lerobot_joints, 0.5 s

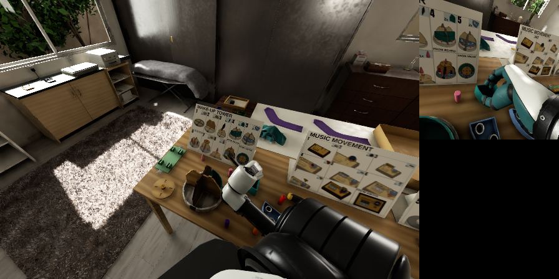R joints -21 22 125 -27 -91 104, 306 -423 144, 36 -12 -93, -1 -99 13, 26, tips 15 27 124, 23 67 125, 7 67 125, -10 40 66, -22 39 59. Torso joints 433. Base. Head -34 43. Camera 59 -51 741, 60 -41 -68, -56 -83 0
{"j1.pos": -21.4, "j2.pos": 22.4, "j3.pos": 125.1, "j4.pos": -26.7, "j5.pos": -90.9, "j6.pos": 104.2, "grip.pos": 27, "thumb_x.pos": 14.9, "thumb_y.pos": 26.6, "thumb_z.pos": 124.0, "index_x.pos": 23.3, "index_y.pos": 67.4, "index_z.pos": 125.2, "middle_x.pos": 6.6, "middle_y.pos": 66.9, "middle_z.pos": 124.9, "ring_x.pos": -10.1, "ring_y.pos": 40.2, "ring_z.pos": 65.9, "little_x.pos": -21.6, "little_y.pos": 39.0, "little_z.pos": 59.5, "t1.pos": 433.1, "forward.pos": 0.0, "left.pos": 0.0, "turn_left.pos": 0.0, "pan.pos": -34.4, "tilt.pos": 42.9}

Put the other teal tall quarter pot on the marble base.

{"j1.pos": -18.4, "j2.pos": 18.1, "j3.pos": 123.6, "j4.pos": -31.7, "j5.pos": -102.2, "j6.pos": 110.1, "grip.pos": 27, "thumb_x.pos": 15.0, "thumb_y.pos": 26.4, "thumb_z.pos": 124.0, "index_x.pos": 23.3, "index_y.pos": 67.5, "index_z.pos": 125.1, "middle_x.pos": 6.6, "middle_y.pos": 66.9, "middle_z.pos": 124.9, "ring_x.pos": -10.1, "ring_y.pos": 40.2, "ring_z.pos": 65.7, "little_x.pos": -21.4, "little_y.pos": 39.0, "little_z.pos": 59.5, "t1.pos": 433.2, "forward.pos": 0.0, "left.pos": 0.0, "turn_left.pos": 0.0, "pan.pos": -34.4, "tilt.pos": 43.0}
